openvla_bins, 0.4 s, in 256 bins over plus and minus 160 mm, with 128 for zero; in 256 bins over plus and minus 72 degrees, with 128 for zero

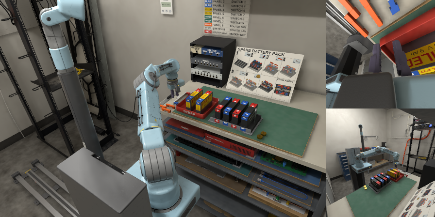R 66 -83 1471, 10 84 54, 86 -35 38, 21. Base. Camera 836, -9 -84 -54

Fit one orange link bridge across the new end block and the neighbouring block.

110 157 159 125 100 110 75 128 128 128
